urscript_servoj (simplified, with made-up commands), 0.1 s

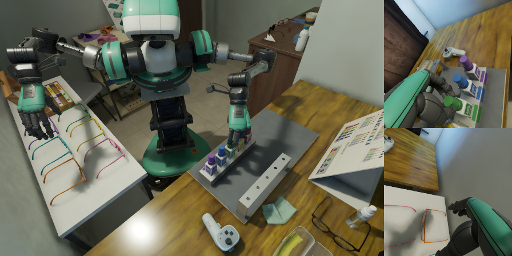R joints 56 119 -20 120 110 -63 19, 443 -398 277, 0 0 -100, 100 0 0, 96, tips 15 -12 123, 21 106 124, 4 106 125, -13 107 122, -28 104 102. L joints 91 67 -66 117 69 -70 37, 556 207 146, 1 -4 -100, -97 25 -2, 14, tips 14 -31 124, 24 -59 125, 7 -61 125, -10 -43 56, -22 -42 51. Torso joints 138. Base. Camera 1017 -14 706, -70 11 -70, 21 98 -5
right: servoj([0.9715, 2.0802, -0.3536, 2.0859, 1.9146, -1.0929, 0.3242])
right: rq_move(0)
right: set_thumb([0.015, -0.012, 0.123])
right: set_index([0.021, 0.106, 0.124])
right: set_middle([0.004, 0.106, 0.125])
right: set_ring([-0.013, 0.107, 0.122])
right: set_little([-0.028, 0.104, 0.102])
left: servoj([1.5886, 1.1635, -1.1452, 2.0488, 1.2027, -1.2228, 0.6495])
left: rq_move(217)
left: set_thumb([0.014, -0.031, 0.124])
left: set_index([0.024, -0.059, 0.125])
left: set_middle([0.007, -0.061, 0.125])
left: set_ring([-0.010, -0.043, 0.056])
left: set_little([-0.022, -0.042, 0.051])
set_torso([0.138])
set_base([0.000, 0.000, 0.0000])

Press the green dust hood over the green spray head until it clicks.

right: servoj([0.9639, 2.0774, -0.3464, 2.0836, 1.9125, -1.0942, 0.3266])
left: servoj([1.5746, 1.1630, -1.1533, 2.0461, 1.1910, -1.2090, 0.6508])
left: rq_move(254)
left: set_thumb([0.015, -0.047, 0.119])
left: set_index([0.023, -0.052, 0.123])
left: set_middle([0.006, -0.053, 0.122])
left: set_ring([-0.010, -0.042, 0.056])
left: set_little([-0.021, -0.041, 0.051])
